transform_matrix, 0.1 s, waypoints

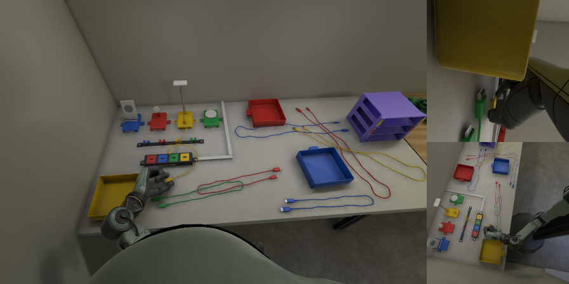R 512 40 14, 24 -79 -56, 96 26 5, 11, tips 18 35 149, 20 78 150, 8 52 88, -13 48 79. Base. Head -17 51. Camera 102 -22 721, 60 -18 -78, -29 -96 0
matrix: -0.102 0.965 0.243 0.512 0.550 0.258 -0.794 0.040 -0.829 0.052 -0.557 0.014; gripper: 0.011; thumb: 0.018 0.035 0.149; index: 0.020 0.078 0.150; middle: 0.008 0.052 0.088; ring: -0.013 0.048 0.079
base: 0.000 0.000 0.000
head: -0.298 0.899

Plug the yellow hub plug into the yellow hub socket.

matrix: -0.088 0.970 0.226 0.512 0.552 0.237 -0.800 0.040 -0.829 0.054 -0.556 0.012; gripper: 0.012; thumb: 0.022 0.035 0.149; middle: 0.008 0.052 0.090
base: 0.001 0.000 0.000
head: -0.295 0.898
